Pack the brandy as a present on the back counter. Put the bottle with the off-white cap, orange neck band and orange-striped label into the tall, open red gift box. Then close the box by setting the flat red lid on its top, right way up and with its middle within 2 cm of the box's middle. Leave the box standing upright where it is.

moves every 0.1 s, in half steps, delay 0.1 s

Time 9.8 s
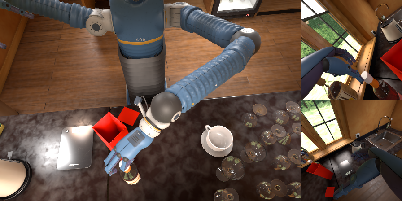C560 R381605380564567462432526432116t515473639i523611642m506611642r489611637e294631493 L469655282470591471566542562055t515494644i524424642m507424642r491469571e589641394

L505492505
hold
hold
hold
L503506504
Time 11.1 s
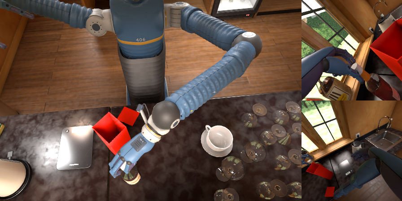C560 R381605380564567462432526432116t515473639i523611642m506611642r489611637e294631493 L469670282470591471566542562055t515494644i524424642m507424642r491469571e592646394

hold
L502496502
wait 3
Lt500497500i500503500m500503500
Lt500494500i500507500m500507500
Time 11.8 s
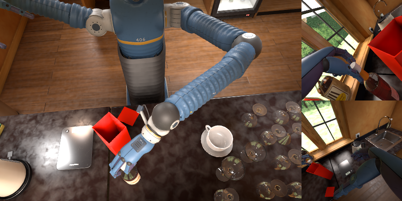C560 R381605380564567463432526432116t515473639i523611642m506611642r489611637e294631493 L469670282470591471566542562054t515493644i524424642m507424642r491469571e592646394

Lt500491500i500510500m500510500
Lt500490500i500510500m500510500
Lt499490500i500510500m500510500
Lt499499500i500501500m500503500
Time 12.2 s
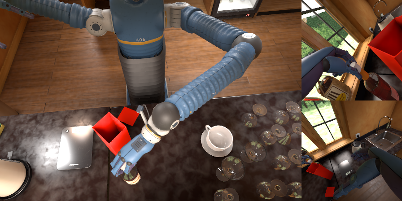C560 R381605380564567463432526432116t515473639i523611642m506611642r489611637e294631493 L469670282469591471566542562034t515483644i524434643m507435643r491469571e592646394

Lt500485501i499507497m499506497r500500498
Lt501469499i498514494m499512493r500500496
Lt503456496i497519493m499517492
Li497520493m500517492r500500496
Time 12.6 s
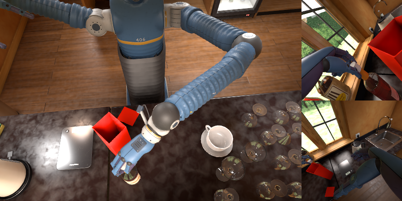C560 R381605380564567463432526432116t515473639i523611642m506611642r489611637e294631493 L469670282469591471566542562029t514479645i524434642m506435642r492469567e592646394

Lt503469498i497517494m500515494r500499496
Lt503475499i497515495m500513495
Lr500499497
Lt503475498r500499497
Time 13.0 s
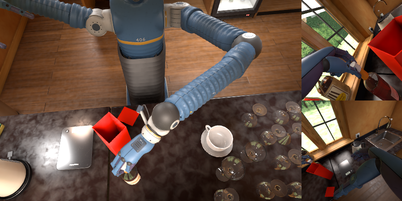C560 R381605380564567463432526432116t515473639i523611642m506611642r489611637e294631493 L470670282470591471566542562029t514479646i524434642m506436642r491467563e592646394

hold
Lm500512494r500499497
hold
L503494504r499499498
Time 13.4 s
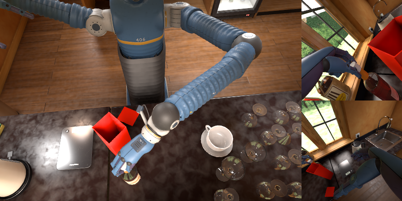C560 R381605380564567463432526432116t515473639i523611642m506611642r489611637e294631493 L469670282470591471566542562030t514479645i524434642m506435642r491466559e592646394

L503490504
L503480504m500512495r500498499
L500466502t503472498i498516494m500513494
L501444504t503467497i498518493m500515493
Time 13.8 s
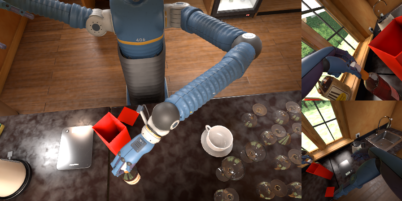C560 R381605380564567463432527432116t515473639i523611642m506611642r489611637e294631493 L469669282470591471566542562030t515480645i524434642m506436642r491464558e592646394

L503426506t503463496i497520492m500517492e484478501
L503408507500498502500t503461496i497521492e478466502
L503396507500494500500e474460505
L503386507500492500500m500518492e469452506
